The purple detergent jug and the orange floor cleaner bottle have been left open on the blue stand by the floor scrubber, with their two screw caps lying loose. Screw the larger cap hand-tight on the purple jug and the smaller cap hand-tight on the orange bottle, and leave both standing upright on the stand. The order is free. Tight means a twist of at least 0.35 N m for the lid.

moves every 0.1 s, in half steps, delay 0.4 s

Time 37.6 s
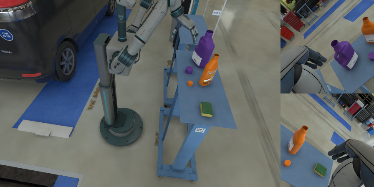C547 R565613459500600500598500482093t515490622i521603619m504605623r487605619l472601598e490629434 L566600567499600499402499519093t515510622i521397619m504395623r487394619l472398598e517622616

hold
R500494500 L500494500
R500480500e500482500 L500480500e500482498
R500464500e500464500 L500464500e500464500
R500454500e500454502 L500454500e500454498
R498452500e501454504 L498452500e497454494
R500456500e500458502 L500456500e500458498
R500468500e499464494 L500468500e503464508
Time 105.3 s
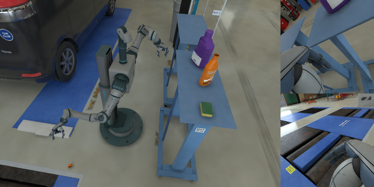C547 R340836425516571431402501479060t515510622i523585623m506585623r491532578l482533570e439788448 L560716568500600500405500467051t515485622i524419623m506419623r492469578l482468570e515695641

R500540500e500540500 L500540500e500538500
R500542500e500540500 L500542500e500540500
R500538500e499540498 L500538500e500540500
R500540500e499540498 L500540500e500542500
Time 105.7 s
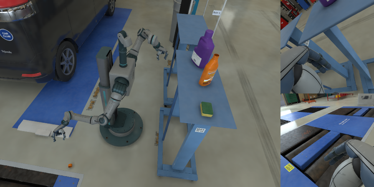C547 R340843425516571431402501479060t515510622i523585623m506585623r491532578l482533570e439797448 L560723568500600500405500467051t515485622i524419623m506419623r492469578l482468570e515704641

R500542500e500542500 L500540500e500540500
R500542500e500542500 L500540500e500540500
R500540500e500540500 L500540500e500540500
R500538500e500540500 L500540500e500540500
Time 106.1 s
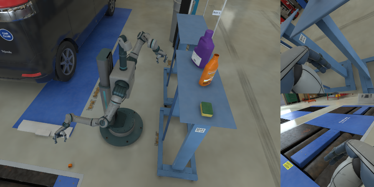C547 R340852425516571431402501479060t515510622i523585623m506585623r491532578l482533570e439806448 L560732568500600500405500467051t515485622i524419623m506419623r492469578l482468570e515712641

R500532500e502540499 L500534500e499538498
R500528500e501540497 L500528500e498534497
R500520500e501528497 L500520500e499524498
R500514500e500516500 L500514500e500516500
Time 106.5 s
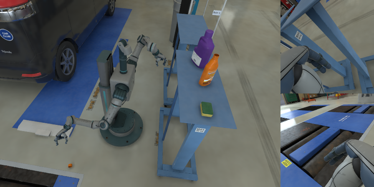C547 R340862425516571431402501479060t515510622i523585623m506585623r491532578l482533570e439815448 L560742568500600500405500467051t515485622i524419623m506419623r492469578l482468570e515721640

R500508500 L500508500
hold
hold
hold
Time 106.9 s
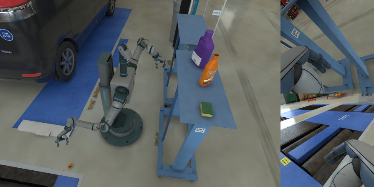C547 R340868425516571431402501479060t515510622i523585623m506585623r491532578l482533570e439822448 L560748568500600500406500467051t515485622i524419623m506419623r492469578l482468570e515728640

hold
R500506500 L500506500
R500514500e500514500 L500514500e500514500
R500522500e500526500 L500522500e500524500
R500530500e502534499 L500528500e499532498
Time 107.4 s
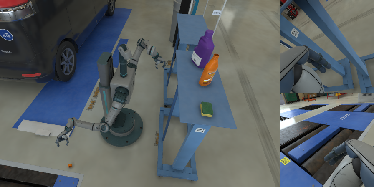C547 R340869425516571431402501479060t515510622i523585623m506585623r491532578l482533570e439823448 L560749568500600500405500467051t515485622i524419623m506419623r492469578l482468570e515729640

R500536500e500538500 L500536500e500536500
R500544500e500540500 L500544500e500542500
R500552500e498542501 L500552500e501546502
R500552500e498542501 L500552500e501546502
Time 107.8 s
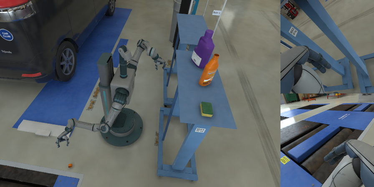C547 R340872425516571431402501479060t515510622i523585623m506585623r491532578l482533570e439826448 L560752568500600500405500467051t515485622i524419623m506419623r492469578l482468570e515732640

R500544500e500542500 L500546500e501544502
R500542500e500542500 L500542500e500542500
R500544500e500542500 L500544500e500544500
R500540500e500542500 L500540500e500542500
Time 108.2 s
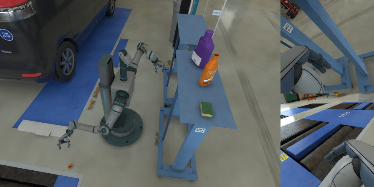C547 R340883425516571431402501479060t515510622i523585623m506585623r491532578l482533570e439834448 L560762568500600500405500467051t515485622i524419623m506419623r492469578l482468570e515741640

R500540500e500542500 L500540500e500542500
R500544500e500542500 L500542500e500542500
R500544500e500542500 L500542500e500542500
R500542500e500542500 L500544500e500542500
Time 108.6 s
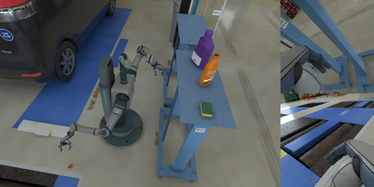C547 R340892425516571431402501479060t515510622i523585623m506585623r491532578l482533570e439844448 L560772568500600500405500467051t515485622i524419623m506419623r492469578l482468570e515750641

R500540500e500542500 L500540500e500540500
R500540500e500542500 L500540500e500542500
R500540500e500540500 L500540500e500540500
R500540500e500540500 L500542500e500540500
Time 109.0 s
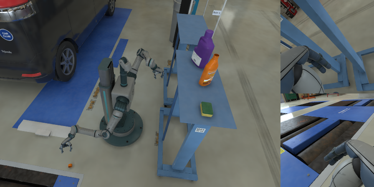C547 R340901425516571431402501479060t515510622i523585623m506585623r491532578l482533570e439853448 L560781568500600500405500467051t515485622i524419623m506419623r492469578l482468570e515759641

R500540500e500540500 L500540500e500540500
R500540500e500540500 L500540500e500540500
R500540500e500540500 L500540500e500540500
R500540500e500540500 L500540500e500540500
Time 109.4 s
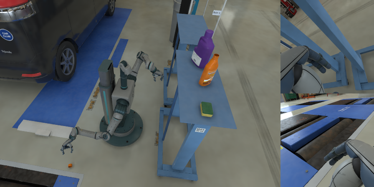C547 R340909425516571431402501479060t515510622i523585623m506585623r491532578l482533570e439862448 L560789568500600500405500467051t515485622i524419623m506419623r492469578l482468570e515768641

R500542500e500540500 L500540500e500540500
R500542500e500540500 L500540500e500540500
R500538500e500540500 L500540500e500540500
R500536500e500540500 L500538500e500538500
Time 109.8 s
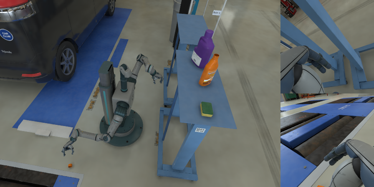C547 R340919425516571431402501479060t515510622i523585623m506585623r491532578l482533570e439870448 L560798568500600500405500467051t515485622i524419623m506419623r492469578l482468570e515777641

R500540500e500540500 L500540500e500540500
R500542500e500540500 L500540500e500540500
R500540500e500540500 L500540500e500540500
R500536500e500540500 L500536500e500538500
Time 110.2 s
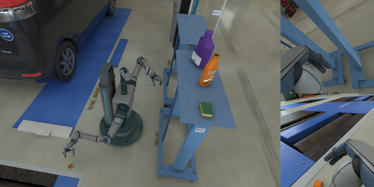C547 R340927425516571431402501479060t515510622i523585623m506585623r491532578l482533570e439879448 L560807568500600500405500467051t515485622i524419623m506419623r492469578l482468570e515786641

R500534500e501540497 L500534500e499538498
R500528500e501538497 L500528500e498534497
R500520500e502528499 L500520500e499524498
R500510500e500512500 L500510500e500512500
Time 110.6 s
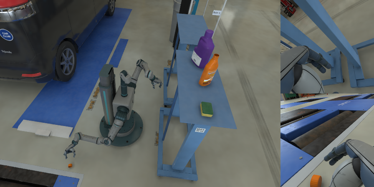C547 R340936425516571431402501479060t515510622i523585623m506585623r491532578l482533570e439888448 L560816568500600500405500467051t515485622i524419623m506419623r492469578l482468570e515794641

L500504500
hold
hold
hold
